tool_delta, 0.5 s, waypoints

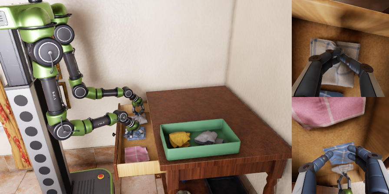R -123 859 1203, -3 90 43, -100 -5 4, 36, tips 0 -27 146, 12 26 146, -12 26 146. L -107 887 1537, 1 98 18, 99 -4 16, 0, tips 0 7 143, 12 -7 145, -12 -7 145. Base. Camera 1542, -2 43 90, 100 5 0

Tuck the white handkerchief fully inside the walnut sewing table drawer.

R500500500500500500501t500500500i500500500m500500500 L500494486489500500500t500495498i500505499m500505498
